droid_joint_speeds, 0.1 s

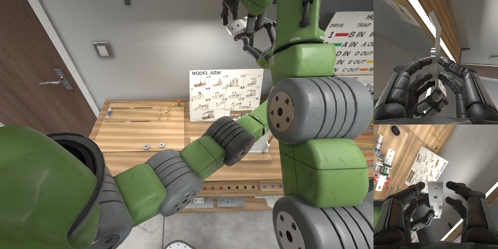R joints -31 86 26 25 51 -130 15, 659 172 586, 43 35 -83, 30 81 50, 41, tips 19 -29 147, 18 29 147, -18 29 146, -18 -29 147. L joints -25 59 21 20 -86 -109 100, 720 138 571, 29 81 51, -6 54 -84, 10, tips 19 11 145, 18 -15 145, -18 -14 145, -18 12 146. Torso joints 774. Base. Head 29 49. Camera 105 38 769, 58 32 -75, 48 -88 0

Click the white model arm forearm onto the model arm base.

[0.00, 0.00, 0.00, 0.00, 0.00, 0.00, 0.00, 0.82, 0.000, 0.000, 0.000, 0.000, 0.000, 0.000, 0.000, 0.000, 0.000, 0.000, 0.000, 0.000, 0.00, 0.00, 0.00, 0.00, 0.00, 0.00, 0.00, 1.00, 0.000, 0.000, 0.000, 0.000, 0.000, 0.000, 0.000, 0.000, 0.000, 0.000, 0.000, 0.000, 0.000, 0.000, 0.000, 0.00, 0.00, 0.00]
